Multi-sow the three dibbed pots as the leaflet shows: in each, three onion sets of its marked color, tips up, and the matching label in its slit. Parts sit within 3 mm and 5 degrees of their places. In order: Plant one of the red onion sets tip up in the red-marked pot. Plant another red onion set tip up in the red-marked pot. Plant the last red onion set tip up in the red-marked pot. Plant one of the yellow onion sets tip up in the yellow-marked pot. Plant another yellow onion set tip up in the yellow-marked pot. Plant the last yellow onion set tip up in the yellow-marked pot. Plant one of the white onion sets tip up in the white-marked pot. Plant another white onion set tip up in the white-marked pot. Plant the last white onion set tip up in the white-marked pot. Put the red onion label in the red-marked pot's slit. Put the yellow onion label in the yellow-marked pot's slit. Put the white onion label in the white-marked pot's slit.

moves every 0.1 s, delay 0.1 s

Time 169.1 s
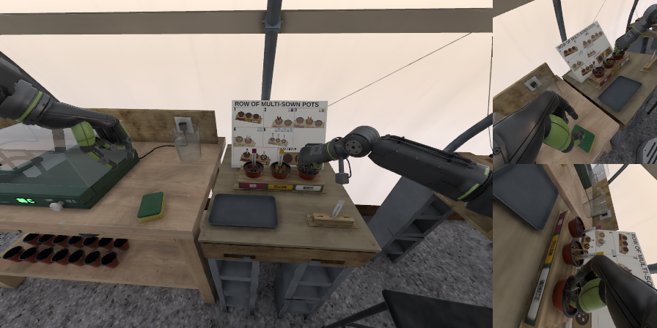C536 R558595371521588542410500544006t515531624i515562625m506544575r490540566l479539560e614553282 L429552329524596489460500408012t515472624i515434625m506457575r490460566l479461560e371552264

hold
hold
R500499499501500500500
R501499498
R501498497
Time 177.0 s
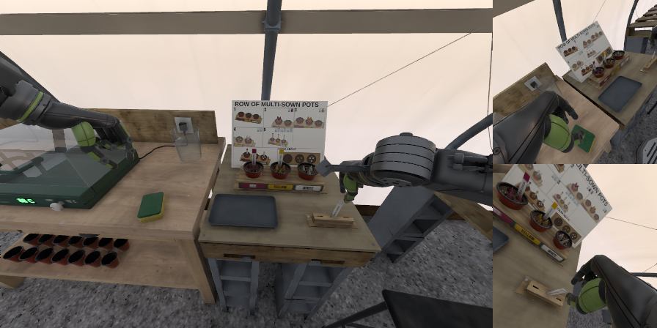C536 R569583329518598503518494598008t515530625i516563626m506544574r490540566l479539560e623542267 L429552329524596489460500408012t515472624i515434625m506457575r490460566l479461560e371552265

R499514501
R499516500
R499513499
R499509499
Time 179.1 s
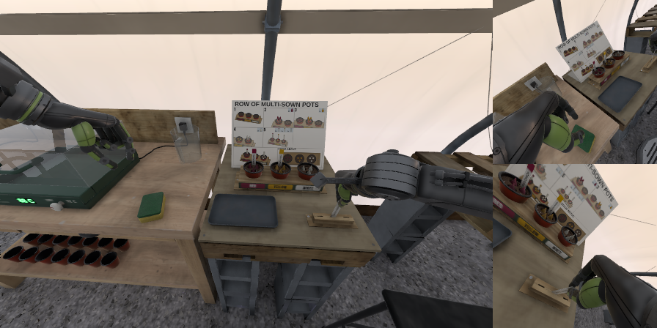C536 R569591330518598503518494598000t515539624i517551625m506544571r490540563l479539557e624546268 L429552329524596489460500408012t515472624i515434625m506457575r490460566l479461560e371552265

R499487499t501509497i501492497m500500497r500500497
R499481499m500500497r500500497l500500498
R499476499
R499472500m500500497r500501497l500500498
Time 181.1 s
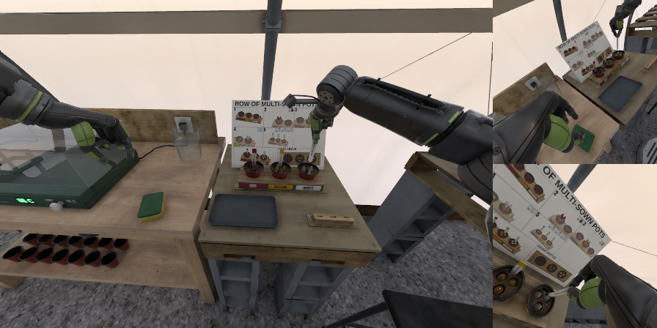C536 R562567379518598502518495598000t515539624i517551625m506545563r490543556l478542551e596535294 L429552329524596489460500408012t515472624i515434625m506457575r490460566l479461560e371552264

R499511505e495501504
R499508502e498505503
R499507501
R500504501
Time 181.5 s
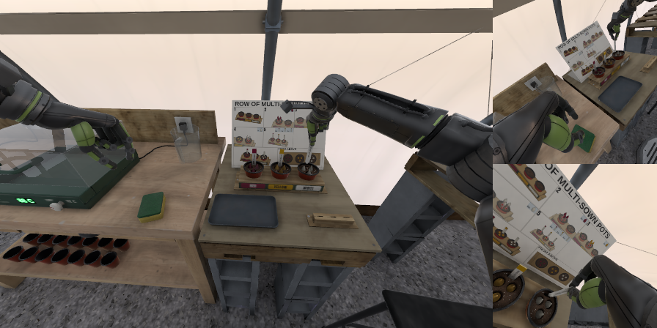C536 R561571382518598502518495598000t515539624i517551625m506545563r490543556l478542551e594536295 L429552329524596489460500408012t515472624i515434625m506457575r490460566l479461560e371552264

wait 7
R500499498
hold
hold
hold
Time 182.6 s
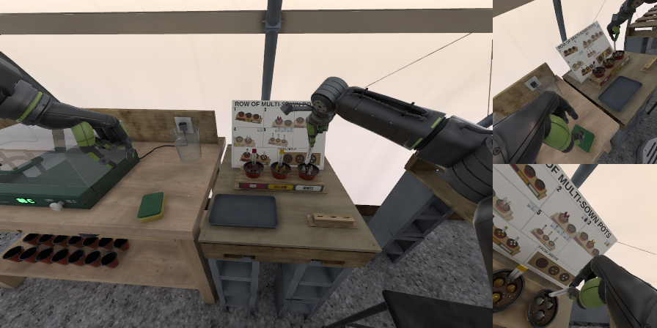C536 R561573382518598503518494598000t515539624i517551625m506545563r490543556l478542551e594537296 L429552329524596489460500408012t515472624i515434625m506457575r490460566l479461560e371552264

R501501499501500499500
R502503499
R502505499
R501504499
R500504499
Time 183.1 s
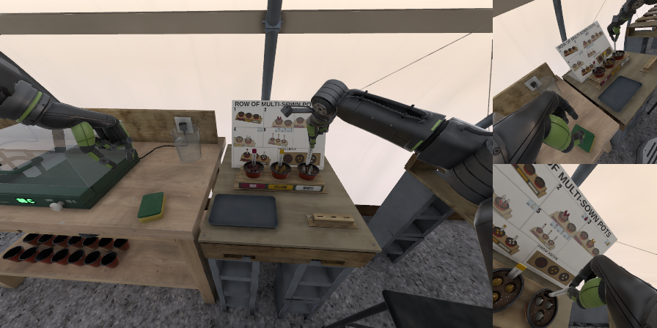C536 R562574382519598503518493598000t515539624i517551625m506545563r490543556l478542551e595538295 L429552329524596489460500408012t515472624i515434625m506457575r490460566l479461560e371552264

R499504499
R499504499
R500503499
R500502499
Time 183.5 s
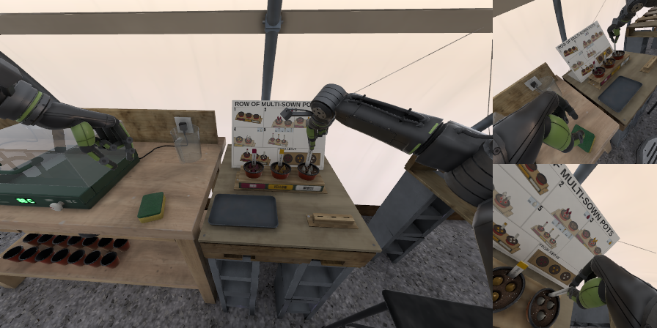C536 R562576383519598503517493598000t515539624i517551625m506545563r490543556l478542551e595539296 L429552329524596489460500408012t515472624i515434625m506457575r490460566l479461560e371552264

hold
hold
hold
R499503498
R499507498501500501500
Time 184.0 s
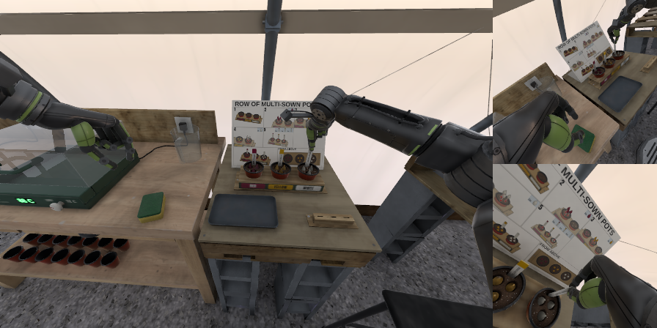C536 R562577383519598503518493598000t515539624i517551625m506545563r490543556l478542551e595539296 L429552329524596489460500408012t515472624i515434625m506457575r490460566l479461560e371552264

R500509498
R500507499
R500505499
R499503499
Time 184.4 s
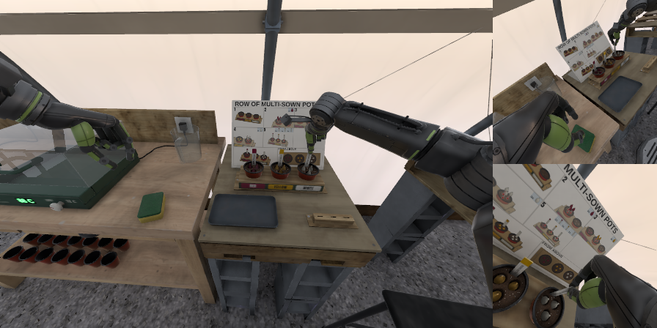C536 R562580382518598504517493598000t515539624i517551625m506545563r490543556l478542551e596541295 L429552329524596489460500408012t515472624i515434625m506457575r490460566l479461560e371552264

hold
R500500499
hold
hold
Rt501507498i501494498
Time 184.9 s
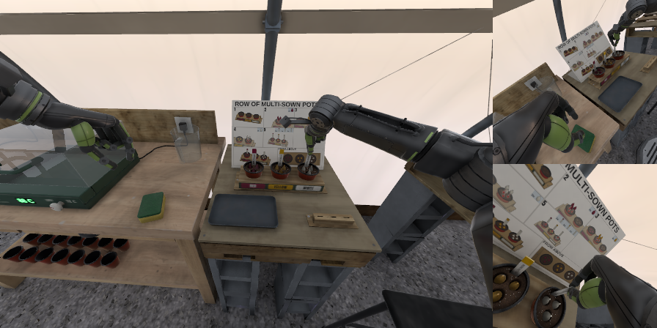C536 R562582382518598504518493598000t515539624i517551625m506545563r490543556l478542551e596542295 L429552329524596489460500408012t515472624i515434625m506457575r490460566l479461560e371552264

Rt500502499i500498499
Rt500499500i500501500
Rt500497500i500503500
Rt500495500i499505500
Rt500490500i498512499m500498503r500498504l500499504
Rt500493500i499510500m500498505r500499504l500499503
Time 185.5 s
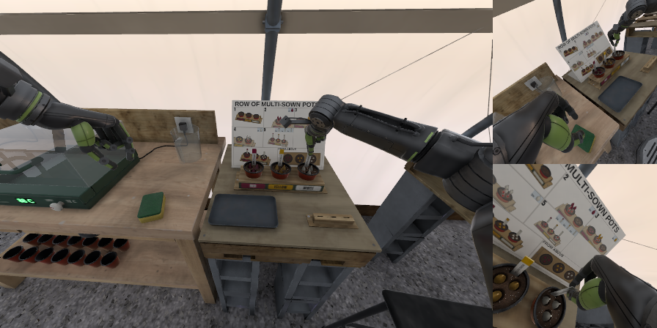C536 R562582382518598504518493598000t515537624i516554625m506545563r490543556l478542551e596542295 L429552329524596489460500408012t515472624i515434625m506457575r490460566l479461560e371552264

Rt500496500i499507500m500499507r500498507l501498506
R499498499l500500503
R499494498m500500503r500500504l500500503
R500489498m500500502r500500502l500500502
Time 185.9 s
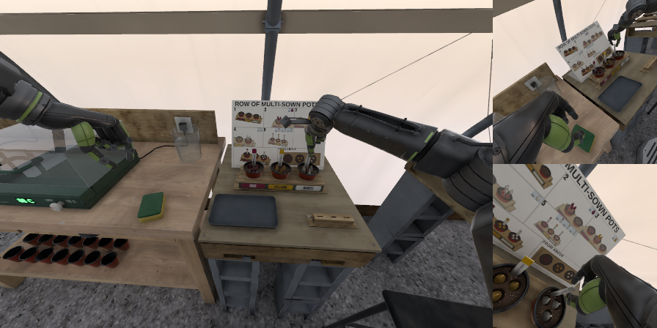C536 R562582383518598504518493598008t515530624i515564625m506543570r490541562l479540556e596542295 L429552329524596489460500408012t515472624i515434625m506457575r490460566l479461560e371552264

R500483499m500500502r500500502
R501480498m500500502
R505481492500497500500m500500502r500500502l500500501e504490495
R512485483499495500500m500500502
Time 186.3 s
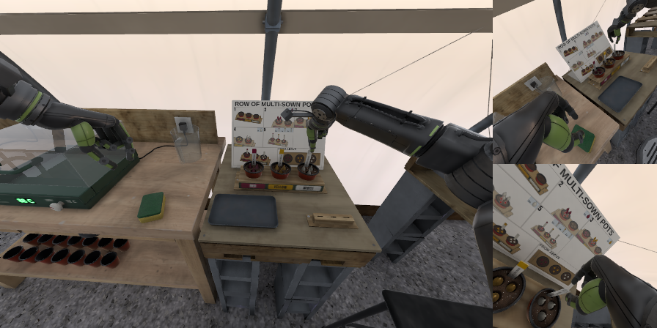C536 R562575382518598504518493598008t515530624i515564625m507543572r490541565l478540558e596539295 L429552329524596489460500408012t515472624i515434625m506457575r490460566l479461560e371552264

R522488472498493500500
R529490462498491500500m500501501l501499501
R534492458498491500500
R534494457498491500500
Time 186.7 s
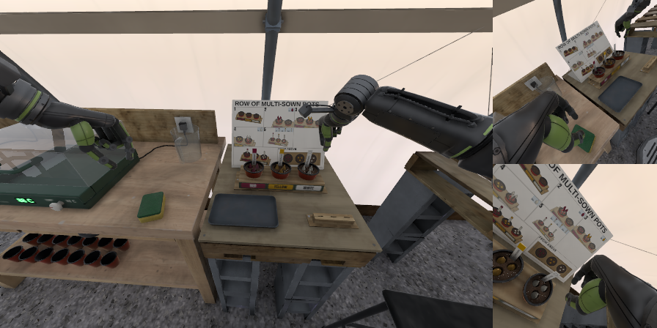C536 R570570371517598504507494600008t515530624i515564625m507543574r490541566l478540559e607537286 L429552329524596489460500408012t515472624i515434625m506457575r490460566l479461560e371552264

R533496458497491500500
R533496458497491499500e530507459
R533497458497491499500e527508457
R532498459498491500500e522510459
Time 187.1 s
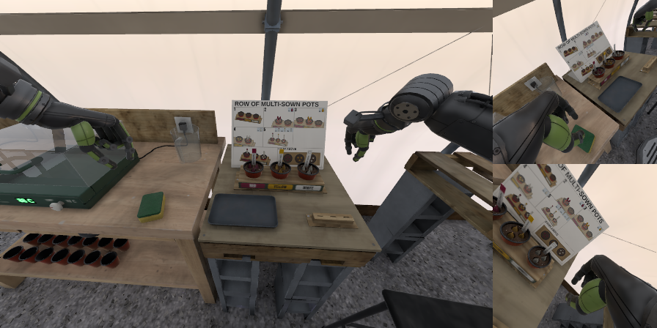C536 R583568356517598504496497600009t515530624i515564625m507544574r490541566l479539560e622541268 L429552329524596489460500408012t515472624i515434625m506457575r490460566l479461560e371552264

R526498467498492500500
R517498476498494500500
R508499487498496499500
R502499495
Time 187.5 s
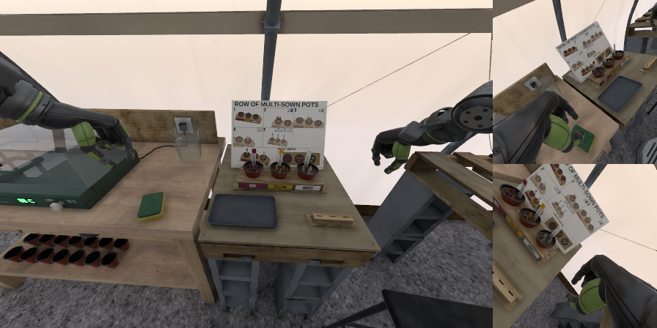C536 R596568340517598504483499598009t515530624i515564625m507544574r490541566l479539560e629545253 L429552329524596489460500408012t515472624i515434625m506457575r490460566l479461560e371552265

hold
hold
hold
hold
R499499499
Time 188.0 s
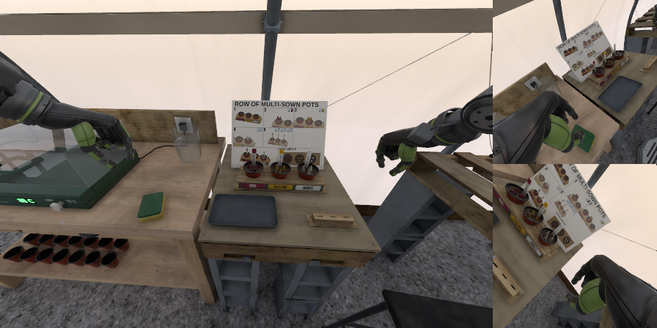C536 R597568338518598503481500598009t515530624i515564625m507544574r490541566l479539560e630546252 L429552329524596489460500408012t515472624i515434625m506457575r490460566l479461560e371552265

hold
R498499499
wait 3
R500505493500505501500
R502511488501510501500
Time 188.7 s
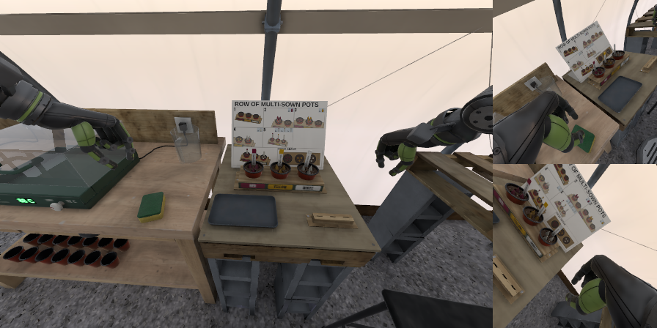C536 R597568338518598503481500598009t515530624i515564625m507544574r490541566l479539560e630546252 L429552329524596489460500408012t515472624i515434625m506457575r490460566l479461560e371552265

R502516489501511500500
R500516494500510500500
R499511498500506500500
R499504499500503500500
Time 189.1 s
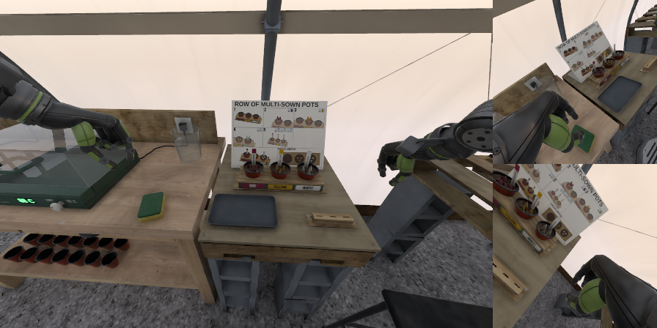C536 R598573335517598501494500600009t515530624i515564625m507544574r490541566l479539560e631548249 L429552329524596489460500408012t515472624i515434625m506457575r490460566l479461560e371552265

hold
hold
hold
R499490500500495500500
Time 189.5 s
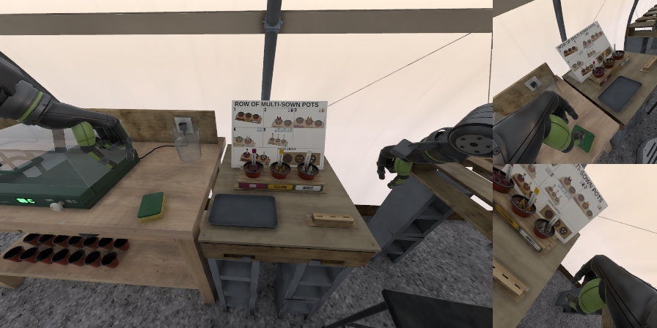C536 R598575335517599501498500600009t515530624i515564625m507544574r490541566l479539560e631548249 L429552329524596489460500408012t515472624i515434625m506457575r490460566l479461560e371552265

R498482502500490500500
R497481507500489500500
R496485510500490499500
R497491507500493499500
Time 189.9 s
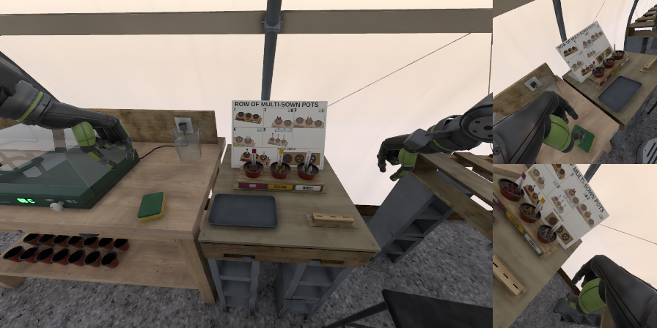C536 R597570337517599502485500599009t515530624i515564625m507544574r490541566l479539560e630547250 L429552329524596489460500408012t515472624i515434625m506457575r490460566l479461560e371552265

R498496502500497500500
R499498500
hold
hold
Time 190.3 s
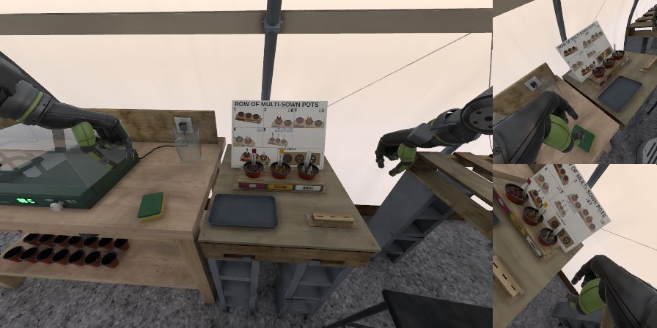C536 R597568339517599503481500598009t515530624i515564625m507544574r490541566l479539560e630546252 L429552329524596489460500408012t515472624i515434625m506457575r490460566l479461560e371552265

hold
hold
hold
hold
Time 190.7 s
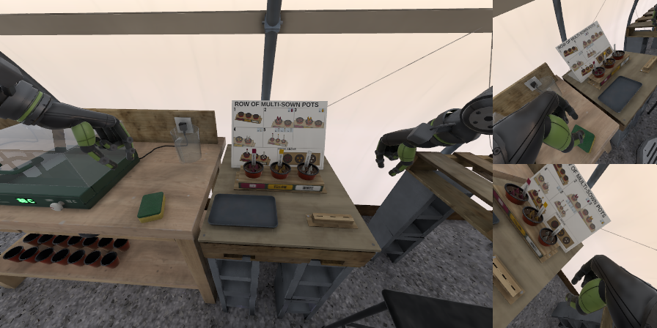C536 R597568339517599503481500598009t515530624i515564625m507544574r490541566l479539560e630546252 L429552329524596489460500408012t515472624i515434625m506457575r490460566l479461560e371552265

hold
hold
hold
hold
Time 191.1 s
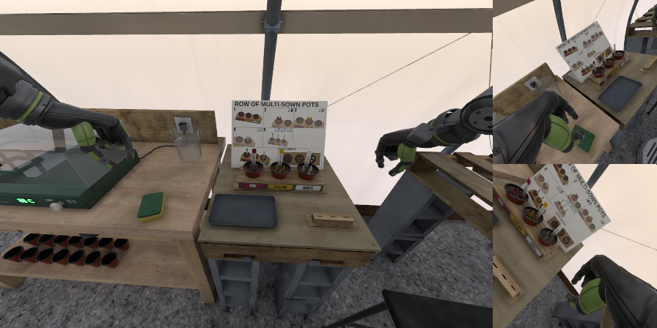C536 R597568339517599503481500598009t515530624i515564625m507544574r490541566l479539560e630546252 L429552329524596489460500408012t515472624i515434625m506457575r490460566l479461560e371552265

done
